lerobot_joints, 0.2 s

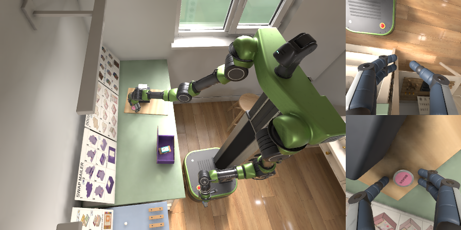R joints 22 33 42 -29 -43 -127, 651 -477 27, 6 4 -100, -55 84 0, 62, tips 0 -40 146, 12 39 146, -12 39 147. L joints -5 -25 100 -45 -85 -77, 264 293 -28, -4 9 -100, -1 100 9, 26, tips 0 22 145, 12 -21 147, -12 -21 146. Torso joints 726. Base. Camera 591 453 1387, -15 -51 -85, -98 18 6
{"right_j1.pos": 21.6, "right_j2.pos": 33.0, "right_j3.pos": 42.1, "right_j4.pos": -29.0, "right_j5.pos": -42.7, "right_j6.pos": -127.4, "right_grip.pos": 49, "right_thumb_x.pos": 0.0, "right_thumb_y.pos": -40.0, "right_thumb_z.pos": 145.6, "right_index_x.pos": 11.5, "right_index_y.pos": 38.8, "right_index_z.pos": 146.5, "right_middle_x.pos": -11.5, "right_middle_y.pos": 38.9, "right_middle_z.pos": 146.8, "left_j1.pos": -4.9, "left_j2.pos": -25.5, "left_j3.pos": 100.5, "left_j4.pos": -44.6, "left_j5.pos": -85.1, "left_j6.pos": -76.9, "left_grip.pos": 21, "left_thumb_x.pos": 0.0, "left_thumb_y.pos": 21.8, "left_thumb_z.pos": 145.2, "left_index_x.pos": 11.5, "left_index_y.pos": -21.4, "left_index_z.pos": 146.9, "left_middle_x.pos": -11.5, "left_middle_y.pos": -21.3, "left_middle_z.pos": 146.4, "t1.pos": 726.0, "forward.pos": 0.0, "left.pos": 0.0, "turn_left.pos": 0.0}

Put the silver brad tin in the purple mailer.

{"right_j1.pos": 21.6, "right_j2.pos": 33.1, "right_j3.pos": 41.6, "right_j4.pos": -29.3, "right_j5.pos": -42.3, "right_j6.pos": -127.0, "right_grip.pos": 49, "right_thumb_x.pos": 0.0, "right_thumb_y.pos": -40.3, "right_thumb_z.pos": 145.6, "right_index_x.pos": 11.5, "right_index_y.pos": 39.5, "right_index_z.pos": 146.7, "right_middle_x.pos": -11.5, "right_middle_y.pos": 39.2, "right_middle_z.pos": 146.9, "left_j1.pos": -4.9, "left_j2.pos": -25.4, "left_j3.pos": 100.4, "left_j4.pos": -44.6, "left_j5.pos": -85.2, "left_j6.pos": -77.0, "left_grip.pos": 21, "left_thumb_x.pos": 0.0, "left_thumb_y.pos": 21.9, "left_thumb_z.pos": 145.1, "left_index_x.pos": 11.5, "left_index_y.pos": -21.5, "left_index_z.pos": 146.9, "left_middle_x.pos": -11.5, "left_middle_y.pos": -21.6, "left_middle_z.pos": 146.7, "t1.pos": 725.8, "forward.pos": 0.0, "left.pos": 0.0, "turn_left.pos": 0.0}
